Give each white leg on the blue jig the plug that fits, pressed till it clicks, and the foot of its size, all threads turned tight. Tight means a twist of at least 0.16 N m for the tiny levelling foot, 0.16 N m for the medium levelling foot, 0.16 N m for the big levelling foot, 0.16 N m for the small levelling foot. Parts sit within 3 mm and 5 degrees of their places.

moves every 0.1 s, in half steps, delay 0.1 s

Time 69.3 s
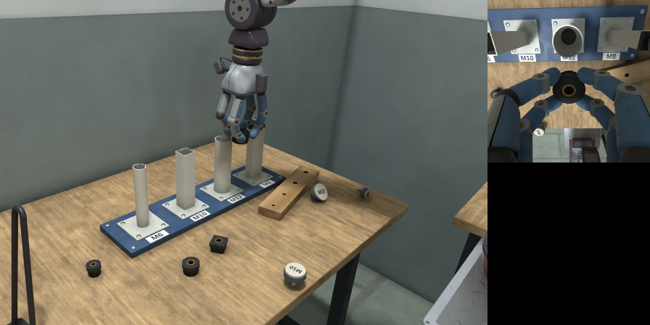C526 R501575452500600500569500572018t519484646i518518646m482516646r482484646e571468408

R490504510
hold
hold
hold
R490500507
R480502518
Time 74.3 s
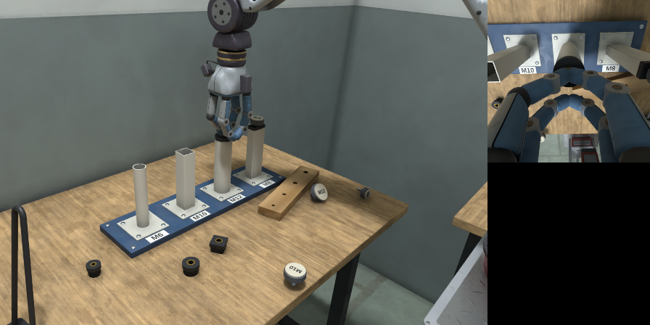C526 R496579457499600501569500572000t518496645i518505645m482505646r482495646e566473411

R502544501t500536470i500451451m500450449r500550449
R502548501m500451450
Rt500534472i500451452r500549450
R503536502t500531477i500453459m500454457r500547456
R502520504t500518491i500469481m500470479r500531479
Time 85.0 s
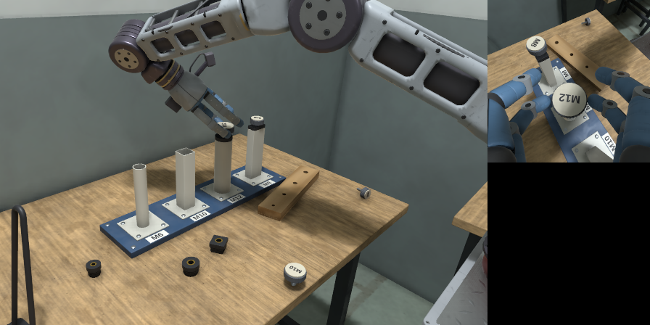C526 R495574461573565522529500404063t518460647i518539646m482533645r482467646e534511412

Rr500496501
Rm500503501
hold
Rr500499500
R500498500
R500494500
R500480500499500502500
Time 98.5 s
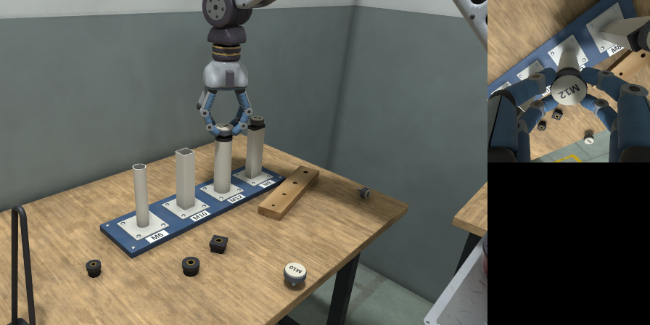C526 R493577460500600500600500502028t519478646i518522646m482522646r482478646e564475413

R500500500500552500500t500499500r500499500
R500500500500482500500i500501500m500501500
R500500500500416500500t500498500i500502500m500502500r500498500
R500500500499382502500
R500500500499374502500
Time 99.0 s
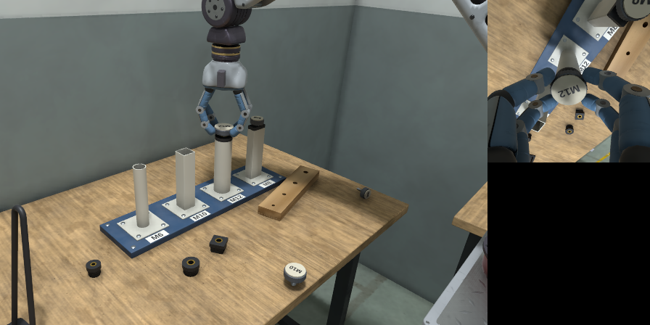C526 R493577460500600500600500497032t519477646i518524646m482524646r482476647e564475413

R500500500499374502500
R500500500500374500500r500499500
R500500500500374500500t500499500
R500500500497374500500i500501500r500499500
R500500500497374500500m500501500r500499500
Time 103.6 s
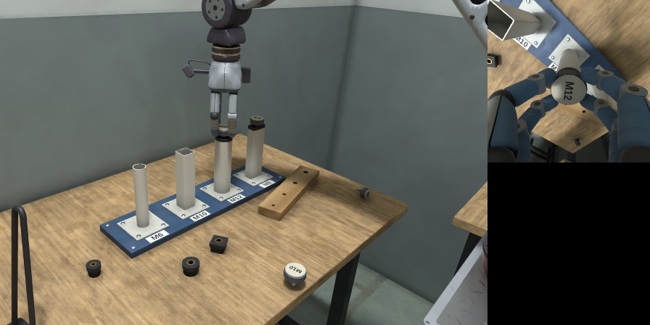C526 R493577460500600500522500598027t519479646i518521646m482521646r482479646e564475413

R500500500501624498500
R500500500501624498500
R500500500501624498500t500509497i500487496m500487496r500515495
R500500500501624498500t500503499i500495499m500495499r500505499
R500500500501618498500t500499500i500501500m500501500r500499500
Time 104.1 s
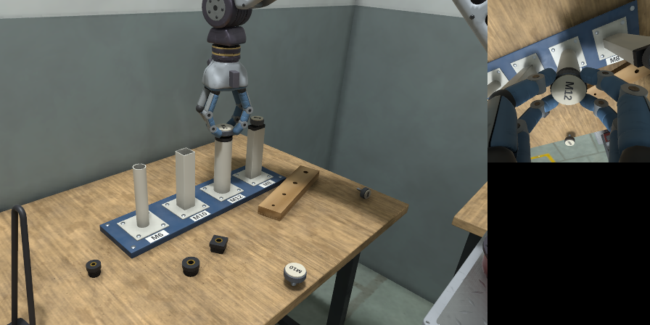C526 R493577460500600500597500525027t519478646i518521646m482522646r482479646e564475413

R500500500500592500500
R500500500500554500500t500499500i500501500
R500500500500482500500t500499500m500500499r500499500
R500500500500416500500t500498500i500502500m500502500r500498500
R500500500500380500500t500498500m500502500
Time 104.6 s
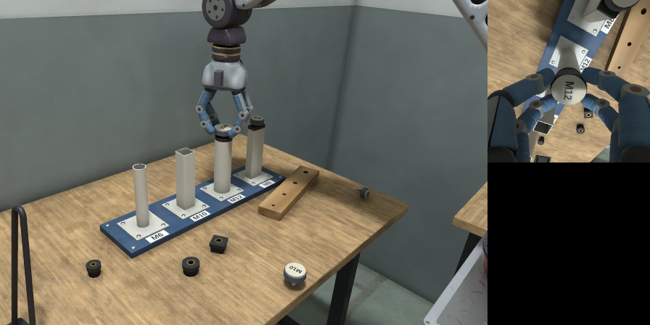C526 R493577460500600500598500478032t519476646i518524646m482523646r482477647e564475413

R500500500499374502500m500502500
R500500500499374502500m500501500
R502500501499374502500r500499500
R500500500500374500500i500501500m500501500
R500500500500374500500r500499500
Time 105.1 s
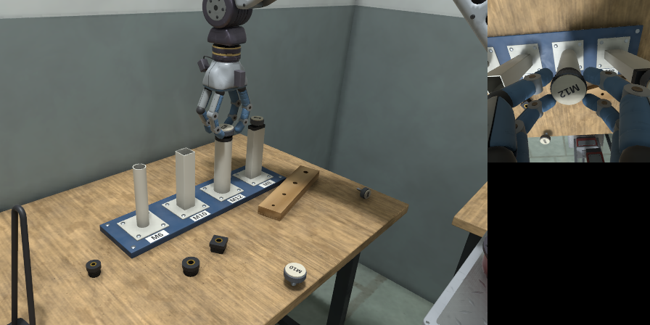C526 R493577460500600500564500577035t519474646i518525646m482525646r482475647e564475413

R500500500498374499500t500499500r500499500
R500500500498376499500
R500500500497376500500
R500500500499374502500
R499500502499374502500
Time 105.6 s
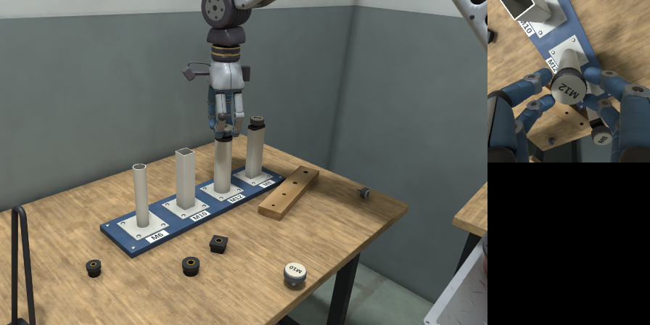C526 R493577460500600500450500587037t519473646i518526646m482526646r482474647e564475413

R500500500499374502500
R500500500498374499500
R500500500500374500500
R500502500500374500500
R500500500499374502500
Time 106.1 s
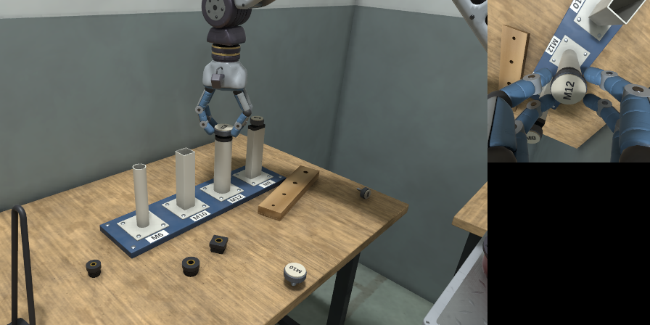C526 R493577460500600500400500493037t519473646i518526646m482526646r482474647e564475413

R500500500497376500500
R500500500498376499500
R500500500500374500500
R500500500499380502500t500501501i500499501m500499501r500502500
R500500500499414502500t500504501i500496501m500496501r500505500
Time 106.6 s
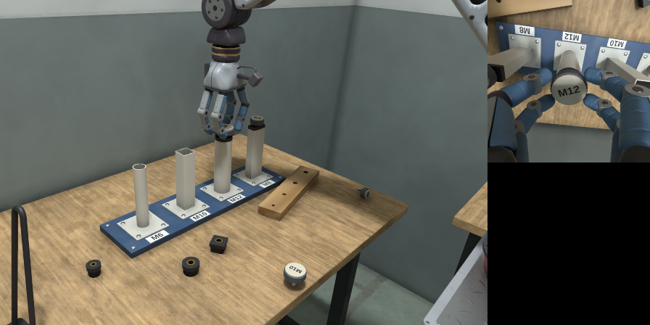C526 R493577460500600500453500412037t519473646i518526646m482526646r482474647e564475413

R500500500500452500500t500504500i500495500m500496500
Rt500506500i500494500m500494500r500505500
R500500500500494500500t500506500i500499500m500499500r500501500
Rt500504499i500493498m500494498r500506498
Rt500509496i500485495m500486495r500514495
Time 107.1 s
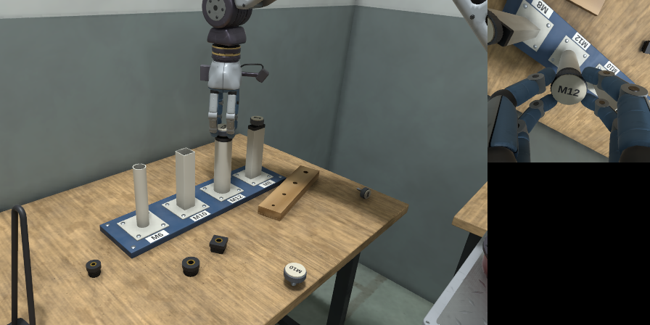C526 R493577460500600500493500400030t519478647i518524648m482523647r482477647e564475413

R500500500500510500500t500509496i500483494m500484495r500516495
R500500500500550500500
R500498500501594498500t499509497
R500498500501618498500m500486495r500515495
R500500500501624498500t499510496i500483494m500485494r500516494
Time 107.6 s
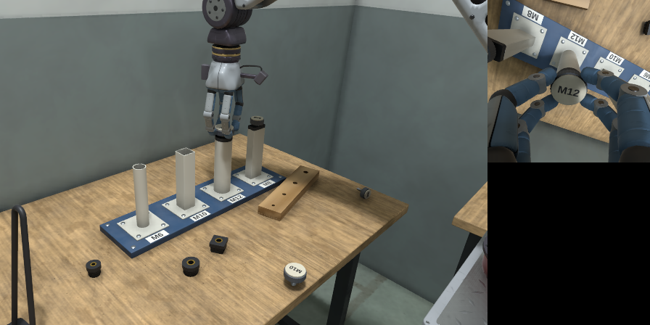C526 R493578460500600500452500412027t519479646i518522647m482521646r482479646e564475413

R500498500500624500500t500512496i500481494m500483494r500518494
R500498500500624500500t500513495i500480492m500481493r500520492
R500498500503624500500
R500498500501624498500
R500498500501624498500
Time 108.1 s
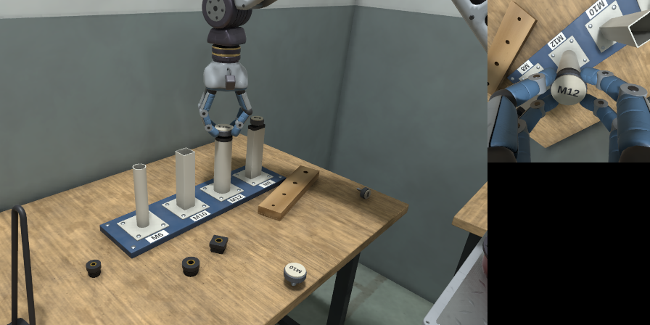C526 R493578460500600500400500492026t519479646i518521646m482521646r482479646e564475413

R500498500500624500500
R500498500503624500500
R500498500503624500500
R500498500501624498500
R500498500500626500500
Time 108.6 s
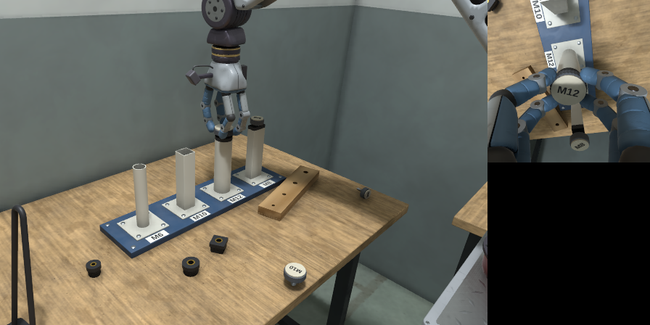C526 R493578460500600500448500585026t519479646i518521646m482521646r482479646e564475413

R500498500500626500500
R500498500503624500500
R500498500503624500500
R500498500501624498500
R500498500500624500500
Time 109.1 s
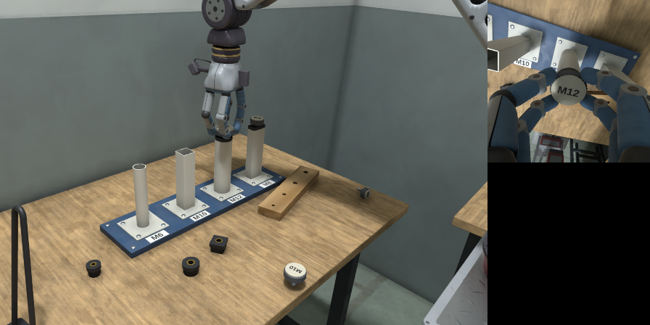C526 R493578460500600500562500578026t519479646i518521646m482521646r482479646e564475413

R500498500501624498500t499510497i500485495m500486495r500515495
R500498500501624498500t500503499i500495499m500495499r500505499
R500498500501620498500t500499500i500501500m500501500r500499500
R500498500503594500500
R500500500500552500500t500499500
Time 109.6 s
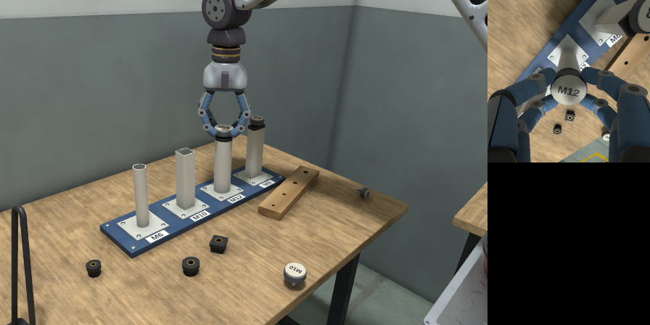C526 R493578460500600500599500483030t519478646i518523647m482523647r482477647e564475413

R500500500500480500500i500500499m500500499r500499500
R500500500500416500500t500497500i500502500m500502500r500497500
R500500500500382500500m500503500
R500500500497374500500i500502500
R500500500497374500500i500501500m500501500
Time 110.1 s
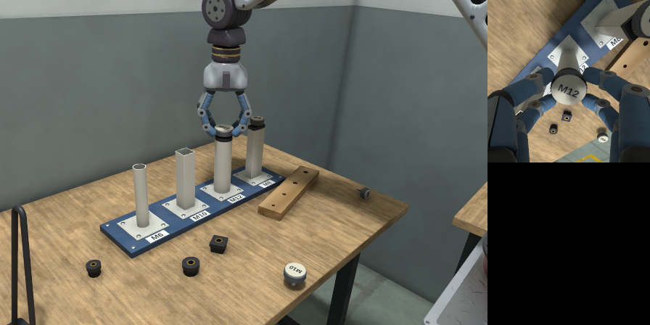C526 R493578460500600500596500530035t519474646i518525647m482525646r482475647e564475413

R500500500499374502500
R500500500499374502500
R500500500500374500500m500501500
R502500501500376500500
R500500500499376502500i500501500
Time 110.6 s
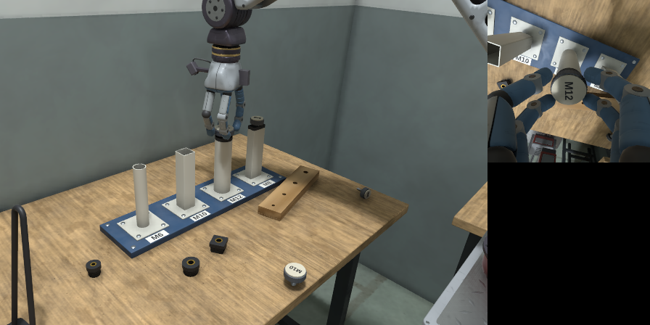C526 R493578460500600500515500599036t519474646i518526647m482526646r482474647e564475413

R500500500497374500500t499499500r500499500
R500500500498374499500
R500500500500374500500
R500500500499374502500
R500500500499374502500
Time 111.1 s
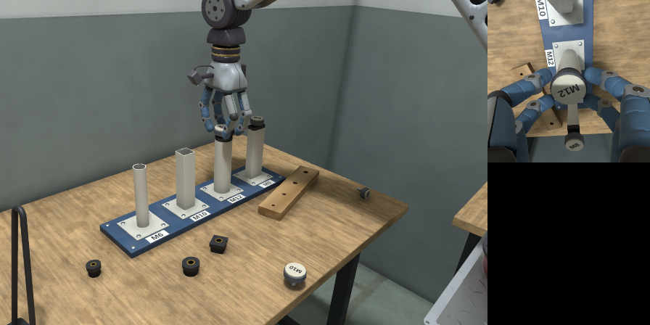C526 R493578460500600500418500557038t518473647i518527647m482527646r482473647e564475413

R500500500498374499500
R500500500500374500500
R500500500499374502500
R500500500497376500500
R500500500498376499500
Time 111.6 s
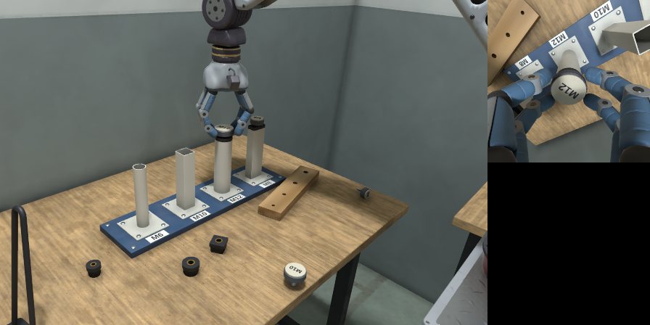C526 R493578460500600500408500461038t518473647i518527647m482527646r482473647e564475413

R500500500500374500500
R500498500499380502500t500502500i500498500m500499500r500502500
R500500500500414500500t500505500i500495500m500495500r500505500
R500502500500452500500
R500500500500480500500t500505500i500495500r500505500
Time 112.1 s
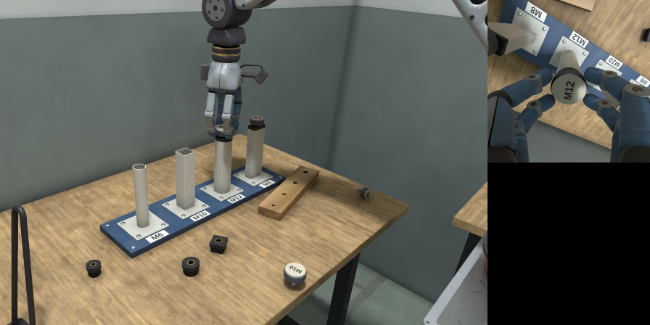C526 R493578460500600500488500401033t518476647i518524647m482524646r482476647e564475413

Rt500501500i500498500m500499500r500502500
R500500500t500506498i500491497m500492497r500509497
Rt500511496i500483494m500484494r500516494
R500500500500506500500t500514495i500479492m500480492r500520492
R500500500500528500500m500481493
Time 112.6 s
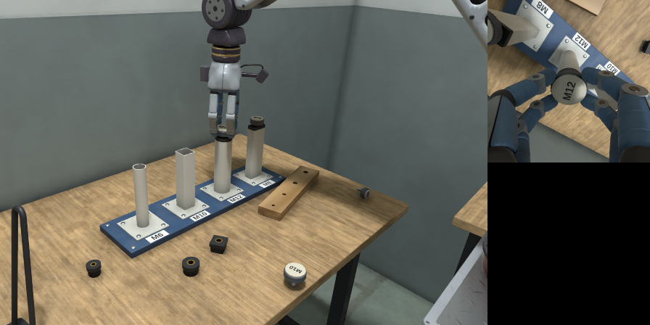C526 R493578460500600500492500400028t518479646i518522646m482522646r482479646e564475413

R500500500500556500500t500508497i500487496m500488496r500512496
R500498500500586500500m500488497
R500498500500606500500
R500500500501616498500t500509497i500486496m500487496r500513496
R500500500501620498500t500510497i500484495m500485495r500515495
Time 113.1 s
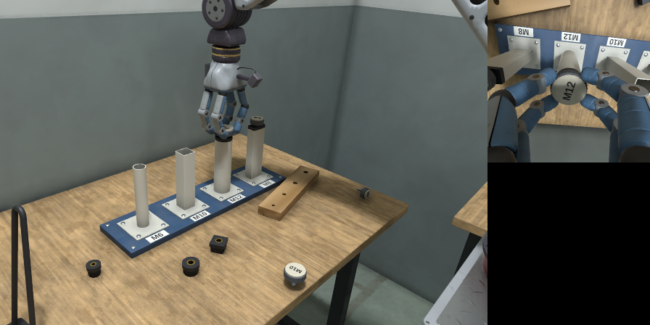C526 R493578460500600500433500426027t519479646i518522646m482522646r482479646e564475413

R500500500503620500500t500512496i500482494m500483494r500517494
R500500500502620501500i500481493m500482493r500519493
R500500500500620500500t499512496m500482494
R500498500500620500500
R500500500501620498500
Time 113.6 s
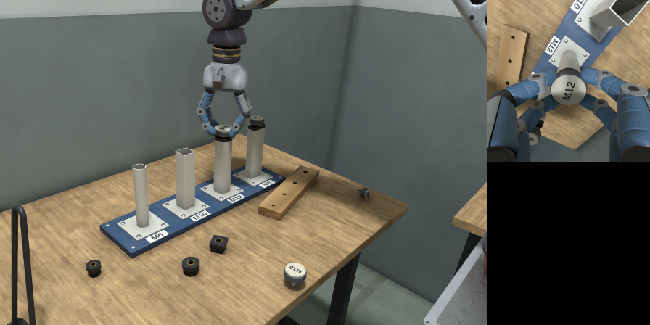C526 R493578460500600500403500523026t519479646i518521646m482521646r482479646e564475413

R500500500501620498500
R500500500501620498500
R500500500501620498500
R500500500501620498500
R500500500503620500500
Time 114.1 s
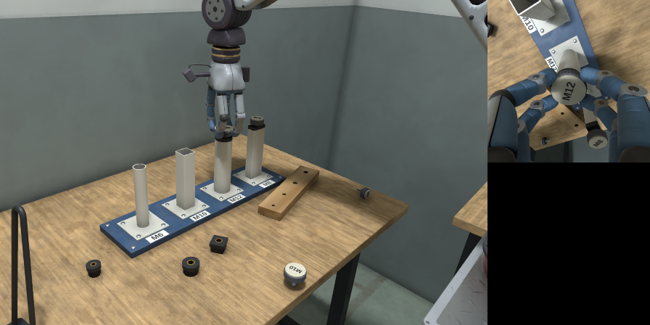C526 R493578460500600500483500599026t519479646i518521646m482521646r482479646e564475414

R500498500503620500500
R500498500500618500500
R500500500500612500500
R500500500501606498500
R500498500501590498500
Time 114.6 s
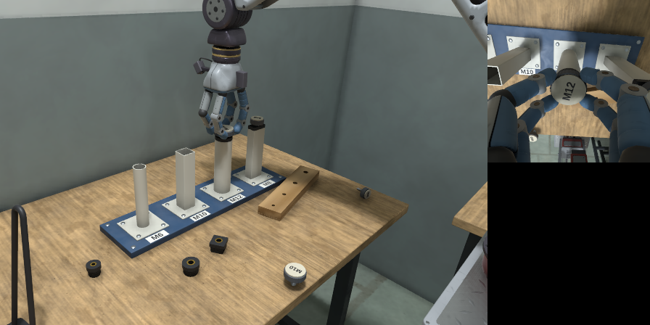C526 R493578460500600500575500566026t519479646i518521646m482521646r482479646e564475413

R500500500500576500500t500511496i501484494m501484494r501516494
R500500500500558500500t500512496i501482494m501482494r501518494
R500498500500542500500i501482494r501518494
R500498500501522498500i501482494r501518494
R500500500500510500500m501482493r501518493
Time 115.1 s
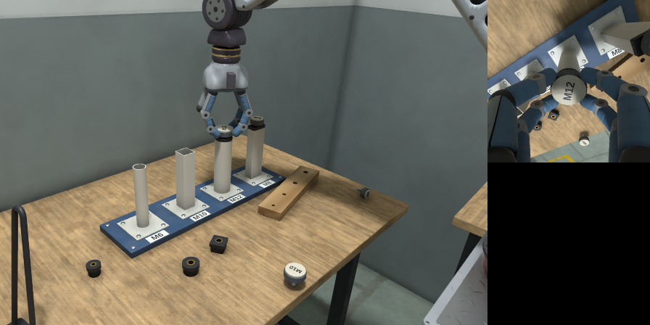C526 R493578460500600500596500527026t519479646i518521646m482521646r482479646e564475413

R500500500500504500500
hold
Rt499509497i501486496m501487496r501514496
Rt500503499i500495499m500495499r500505499
Rt500499500i500501500m500501500r500499500
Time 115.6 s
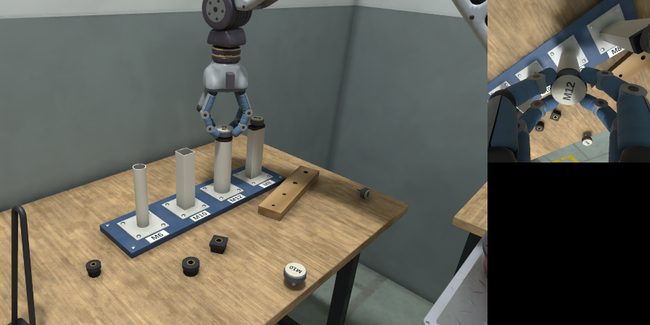C526 R493578460500600500597500526027t519479646i518522646m482521646r482478646e564475413

hold
Rt500499500m500501500r500499500
Rt500499500i500500499m500501500
Rt500497500i500502500m500503500r500498500
hold
Ri500502500
Ri500501500
hold
R500498500i500501500r500499500
R500494500
R500476500502500501500t499499500m500501500
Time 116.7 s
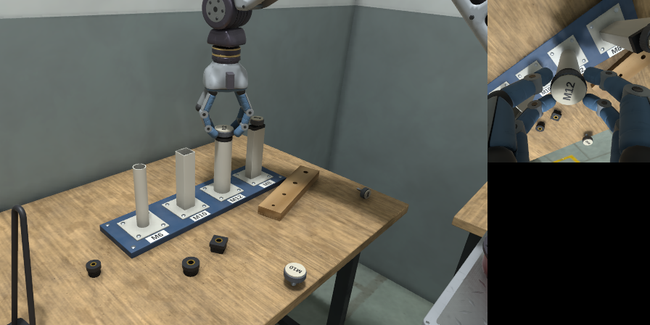C526 R493578460500600500597500525035t519474646i518526646m482526646r482475647e564475413

R501460496504498505500t499501500i500499500m500499500r500502500
R501458481509496514500t499504500i500496500m500496500r500505500
R502470462514496522500
R503496438518492530500t500504500i500496500m500496500
R504522419518490533500i500497500m500497500r500503499
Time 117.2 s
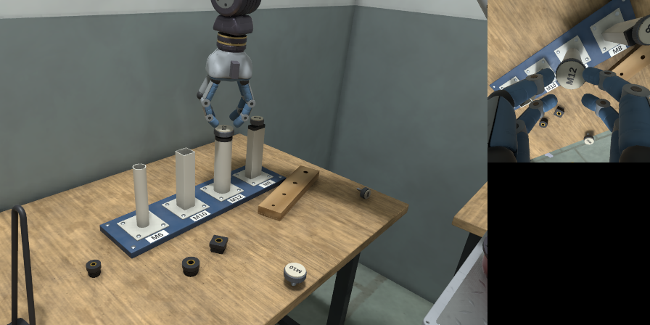C526 R493570455488599507596509528029t518478646i518523646m482523646r482478647e573465404

R505546407518486530500t500506498i500491497m500491497r500510497
R505558405514484525500t500501500i500499500m500499500r500501500
R503568406507482515500t500504499i500494499m500494499r500506499
R503570411500482503500t500498502i500503502m500503502r500495502
R499574413495482486500t500498501
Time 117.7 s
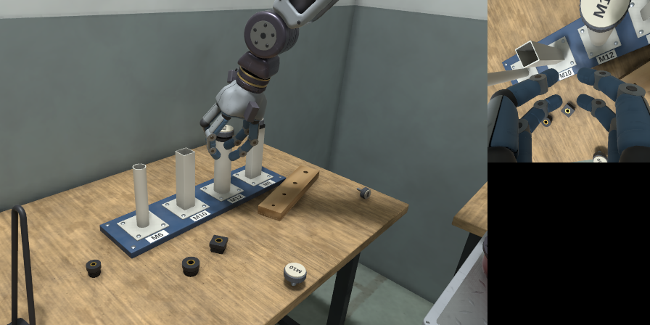C526 R493581434467593516588524541021t518481646i518518645m482518645r482483645e578460395

R498574417492484477500m500504501
R497574426488486469500
R497570436486488465500
R496562450487490466500
R497552466491492471500
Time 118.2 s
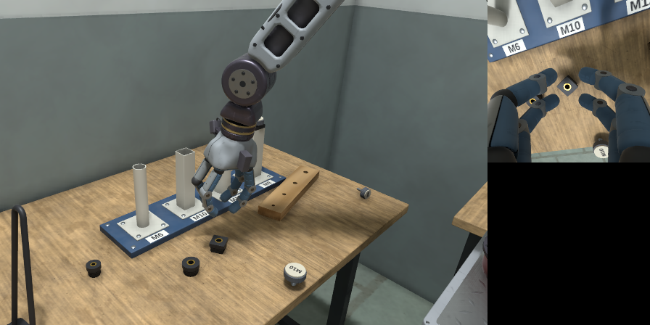C526 R494601414485599505585510551025t518479647i518520647m482520647r482480647e563468393

R498540482494496481500
R500530493
R501514498
R500504500500500500500
hold
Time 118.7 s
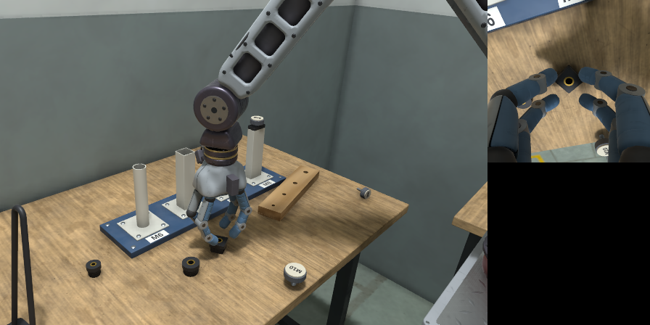C526 R494610409500600500584500554025t518479647i518520647m482521647r482480647e553476393

hold
R500510500500504500500
R500518500500506500500
R500524500
R500524500500502500500t500502500i500498500m500498500r500502500
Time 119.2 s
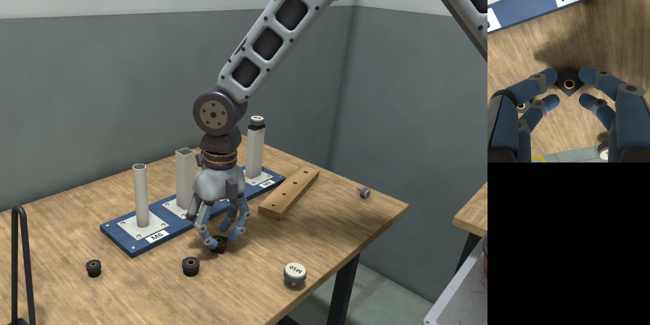C526 R494613409500600500585500552025t518479647i518520647m482521647r482480647e552478393

R500520500t500505500i500495500m500495500r500505500
R500512500
R500506500t500505500i500495500m500495500r500506500
Rt500505500i500495500m500495500r500506500
Rt500505500i500495500m500495500r500506500
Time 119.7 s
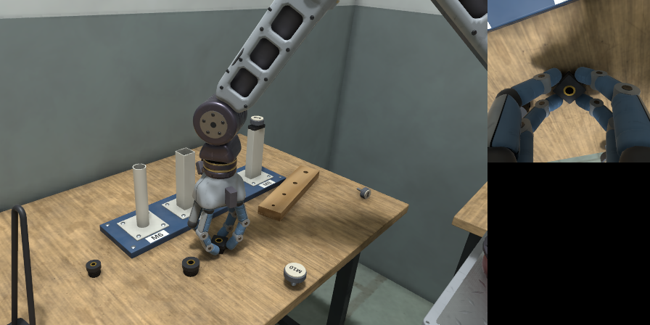C526 R494616409500600500586500552014t518485647i518515647m482516647r482485647e550480394

Rt500505500i500495500m500495500r500506500
Rt500501500i500499500m500499500r500502500
Rt500505497i500491496m500492496r500509496
Rt500510495i500484492m500484492r500516492
Rt500514493i500479489m500479490r500520489
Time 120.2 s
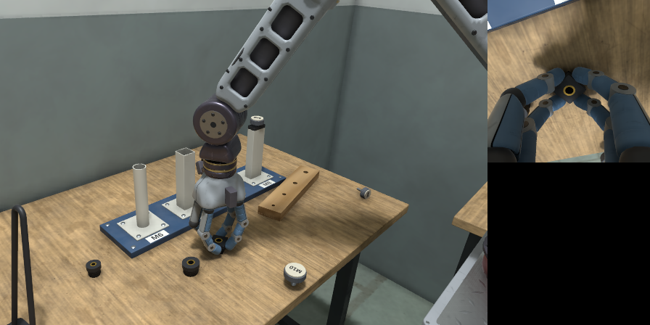C526 R494616409500600500586500552006t518489646i518511646m482512646r482489647e550480394

R500498500t500512494i500481491m500481491
R500484500500500503500m500482492r500518491
R498464503503500510500t500511495
R489442515505500521500
R480428528508504530500
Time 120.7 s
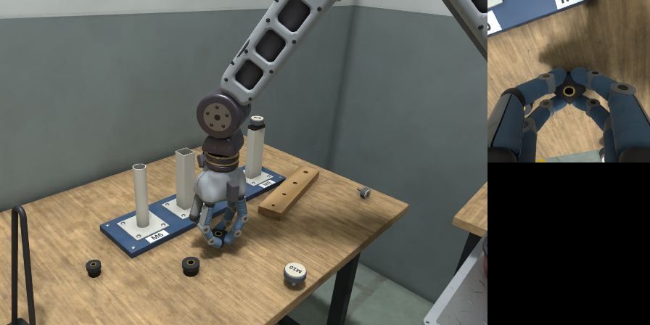C526 R493610410493600502585505552004t519490645i518510646m482511646r482490646e555475393

R471418541508516533500
R462414546506530529500
R458414551498542516500
R453416555492546501500
R453426555486544485500
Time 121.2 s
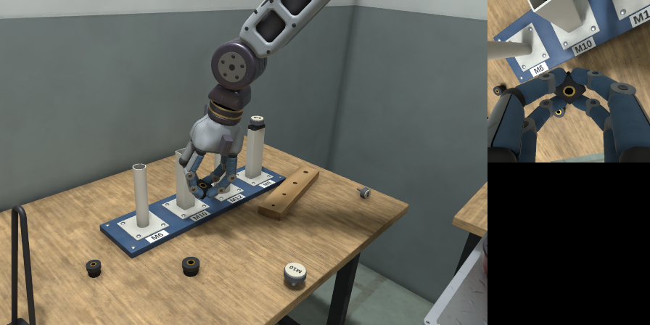C526 R484590420476597508593521531004t519490645i518510646m482511646r482490646e565467393

R455436549483538473500
R461448544485530469500
R470462535488520472500
R480482525493512483500
R487496515497508493500
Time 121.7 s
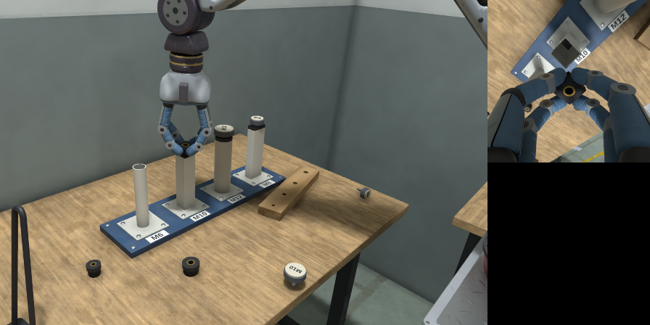C526 R475576431499600500600501503004t519490645i518510646m482511646r482490646e557475400

R495500506
hold
R500500500
hold
R499500502
R499500512
R499502522500502500500
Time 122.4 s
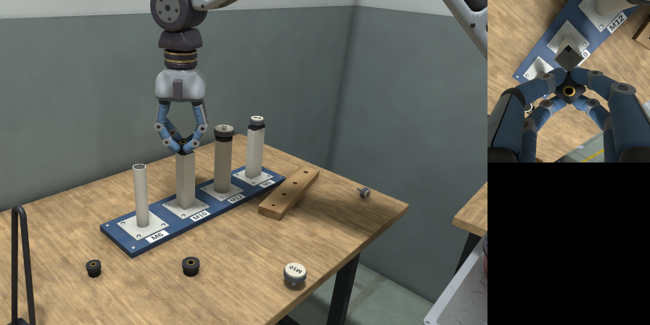C526 R474576433500600500600500500004t519490645i518510646m482511646r482490646e555477401

R501504526
R501506523498502499500
R499506522
R500508517
R502506511
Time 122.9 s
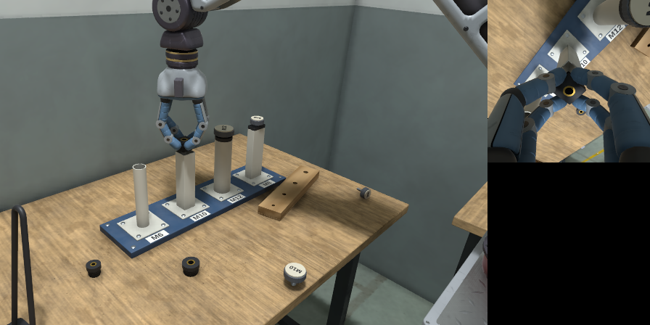C526 R473577438500600499600500499004t519490645i518510646m482511646r482490646e554480404

R500506507
R499506504
R500510500
R500510500
R500512500
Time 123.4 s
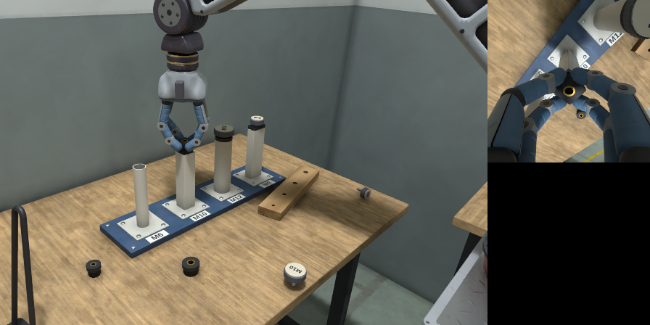C526 R474579440500600499600500499004t519490645i518510646m482511646r482490646e553481406

R500508500i501482492m501482492r501518492
R500504500500502500500i501482492m501482492r501518492
Rt499511496i501482492m501482492r501518492
Rt499511495i501482491m501482492r501518491
Rt499508496i501486494m501487494r501514493
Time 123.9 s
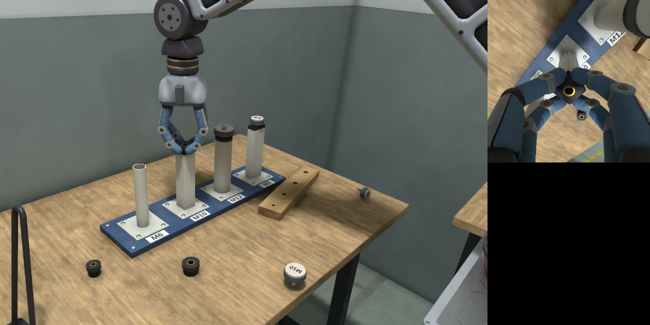C526 R474580440500600499600499498004t519490646i518510646m482511646r482490646e553481406

R500504500t500503498i500495498m500495498r500505498
R500508500t500500499i500501500m500501500r500499500
R500508500t501500500
Rt500499500
Ri500500499m500500499r500499500
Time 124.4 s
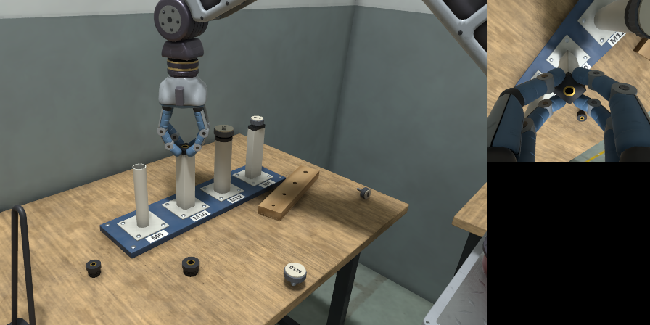C526 R474582440500600499600500498008t519489646i518512646m482513646r482488646e552481406

R500496500t500497500i500502500m500502500r500497500
R500488500t500493500i500507500m500506500r500492500
R498478499t500492500i500508500m500508500r500491499
R499480494t500495500i500506500m500506500r500494500
R501486486t499501501i500499501m500499501r500502501
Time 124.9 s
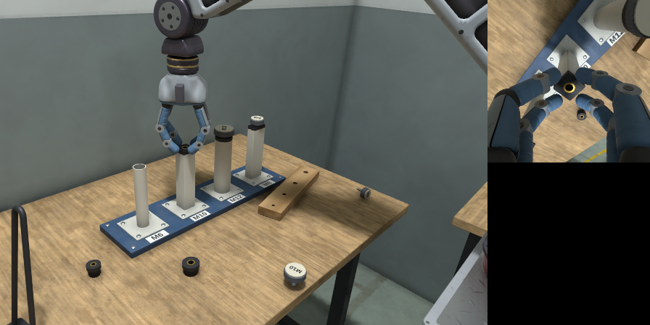C526 R473579440500600499600500498021t519481646i518518646m482519646r482481646e553480405

R501496478t499505501m500494501r500505501
R499500477t500504500i500496500m500491500r500504500
R499504484t500505500i500494500m500495500r500506500
Rt500505500i500494500m500496500r500505500
Rt500503499i500495498m500496498r500506498
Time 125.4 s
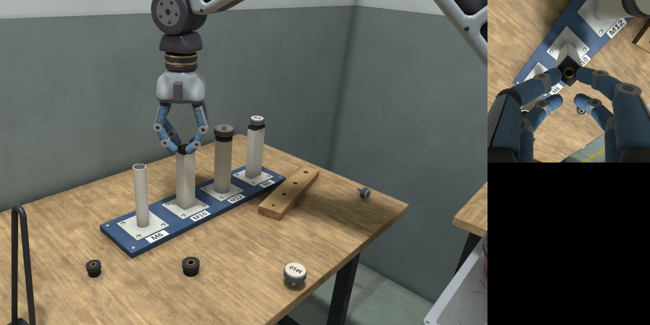C526 R474578436500600499600500498013t518486646i518515647m482513646r482486647e554479403

Rt500501500i500499500m500499500r500502500
Rt500504499i500493498m500494498r500507498
Rt500500501i500500501m500501501r500500501
Rt500503501i500497501m500497501r500503501
Rt500504501i500497501m500498501r500503501
Rt500505500i500496500m500496500r500505500
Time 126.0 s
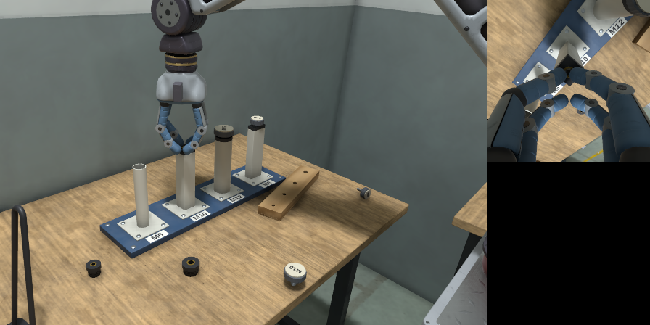C526 R474578436500600499600500498003t518490647i518509647m482510646r482491647e554479403

Rt500504499i500495499m500495499r500504499
Rt500518490i500474485m500474486r500526485
R500508500t500532478i500457466m500457466r500543465
R500516500t500527482i500462472m500463472r500538471
R500524500t500520487i500471481m500472481r500529480
